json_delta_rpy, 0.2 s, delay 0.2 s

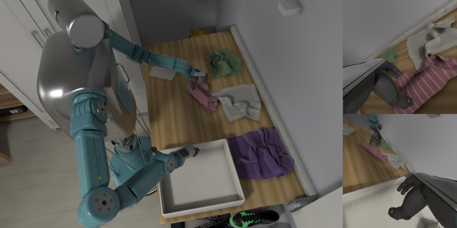R 340 -318 936, 1 10 -99, 91 42 5, 50, tips 15 14 124, 21 79 125, 4 80 125. L 513 141 849, -3 -5 -100, -92 -39 5, 67, tips 15 -6 124, 21 -88 125, 4 -88 125. Base. Camera 305 -713 1915, 1 55 -84, 98 -18 -11

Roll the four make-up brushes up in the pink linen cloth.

{"right": {"grip": 0.53}, "left": {"position": {"x": -2.5, "y": -3.0, "z": -9.5}, "rotation": {"roll": 0.4, "pitch": -0.2, "yaw": 0.0}, "grip": 0.79, "thumb": {"thumb_x": 0.0, "thumb_y": 2.8, "thumb_z": 0.0}, "index": {"index_x": 0.0, "index_y": -1.8, "index_z": 0.0}, "middle": {"middle_x": 0.0, "middle_y": -1.8, "middle_z": 0.0}}}
